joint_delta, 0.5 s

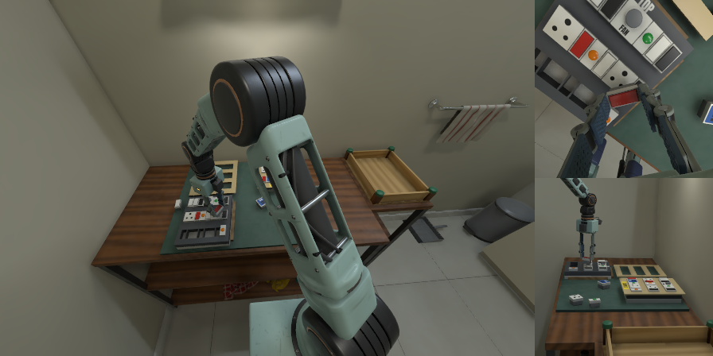R joints -32 35 6 99 -4 47 -19, 444 297 127, 0 0 -100, 85 -53 0, 44. Torso joints 420. Base. Camera 2 129 709, 71 -5 -70, -8 -100 0

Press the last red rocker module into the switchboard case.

R417554582417432537382489 B500500500
